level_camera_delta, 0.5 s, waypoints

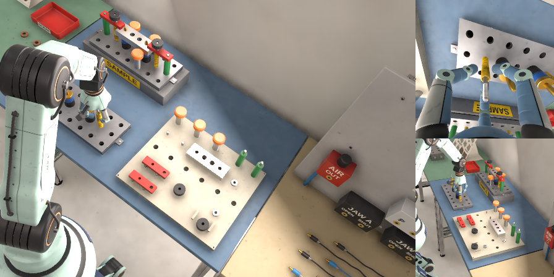R -205 1074 681, 0 100 2, -64 -2 76, 30, tips 0 -23 147, 20 12 146, -20 11 147. Base. Camera 1149, 14 86 50, 99 -16 0

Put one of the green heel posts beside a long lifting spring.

R500480500500500500504t500497500i502501500m497502499 B500500500
